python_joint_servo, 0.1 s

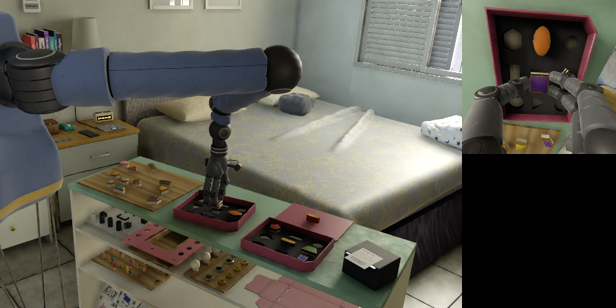R joints 100 52 -122 112 -65 -3 -41, 667 -352 62, -1 0 -100, -99 -14 1, 33, tips 0 -27 176, 15 28 178, -15 28 178. Torso joints 779. Base. Camera -597 -1172 798, 80 49 -35, 53 -84 5
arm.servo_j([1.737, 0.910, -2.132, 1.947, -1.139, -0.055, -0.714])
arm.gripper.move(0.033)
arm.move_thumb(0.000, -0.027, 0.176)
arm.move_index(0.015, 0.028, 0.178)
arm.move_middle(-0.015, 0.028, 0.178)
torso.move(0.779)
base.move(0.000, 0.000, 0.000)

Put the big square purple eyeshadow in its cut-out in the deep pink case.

arm.servo_j([1.719, 0.906, -2.133, 1.940, -1.127, -0.067, -0.718])
arm.gripper.move(0.018)
arm.move_thumb(0.000, -0.023, 0.175)
arm.move_index(0.015, 0.023, 0.177)
arm.move_middle(-0.015, 0.023, 0.177)
